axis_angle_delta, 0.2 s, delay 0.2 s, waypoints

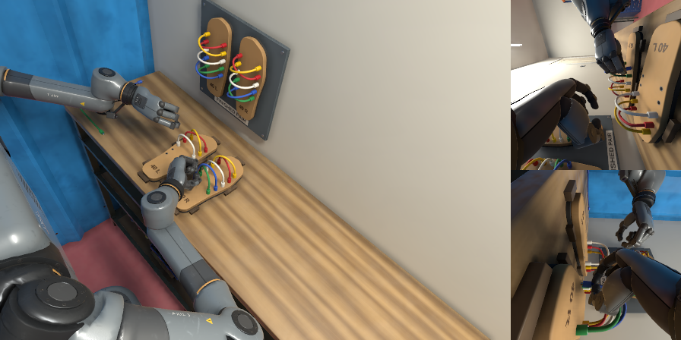R 509 71 48, 85 -3 -52, 22 93 31, 0, tips 18 37 108, 24 52 109, 6 45 63, -14 42 56. L 536 219 134, 82 -28 -50, 13 94 -31, 8, tips 17 -29 107, 25 -64 109, 6 -44 75, -13 -41 66. Base. Camera 166 -424 779, 51 42 -75, 75 -65 15

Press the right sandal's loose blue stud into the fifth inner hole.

right position: -0.3 0.0 -1.4; rotation: -0.58 0.81 0.07 0.8; thumb: 0.5 2.8 -2.1; index: -0.2 -2.6 -2.4; middle: 0.0 0.0 0.0; ring: 0.0 0.0 0.0
left position: 0.0 -0.1 0.0; rotation: -0.13 0.99 0.00 0.1; gripper: 0.8; thumb: 0.0 0.1 0.0; index: 0.0 0.1 0.0; middle: 0.0 0.0 0.1; ring: 0.0 0.0 0.0
base: 0.0 0.0 0.0
